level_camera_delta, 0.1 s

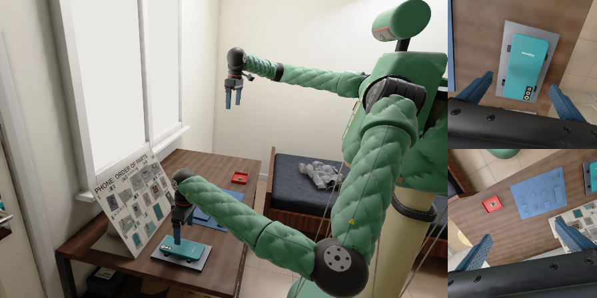R 57 216 1156, 0 100 0, -41 0 -91, 110. L -108 614 729, 0 100 0, -27 0 -96, 100. Camera 720, 2 36 93, 100 -6 0

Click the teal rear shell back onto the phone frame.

R500500500500500500500 L513468504500500500500
